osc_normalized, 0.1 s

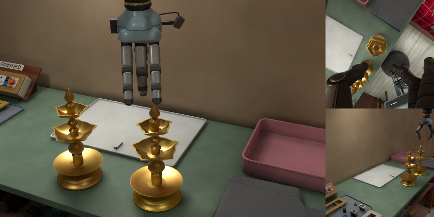R 586 3 376, 2 0 -100, -60 -80 -1, 61, tips 0 -43 176, 30 119 162, 0 41 178, -30 122 159. Base. Camera 47 -746 780, 55 69 -46, 78 -63 -2

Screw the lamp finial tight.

[-0.044, -0.001, 0.034, -0.004, 0.002, 0.037, 0.08, 0.000, 0.000, 0.000, 0.000, 0.000, 0.000, 0.000, 0.000, 0.000, 0.000, 0.007, -0.009, 0.000, 0.000, 0.000]
